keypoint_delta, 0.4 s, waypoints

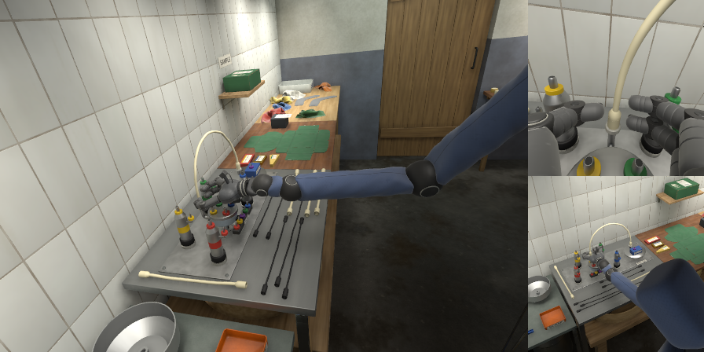R -304 549 925, -93 24 28, 28 -4 96, 30, tips 0 -27 158, 15 26 160, -15 25 160. Base. Camera 701, -5 47 88, 99 12 0

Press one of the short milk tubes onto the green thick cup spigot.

R575463505516543516540570512t500500500i500501500m500500500 B500500500
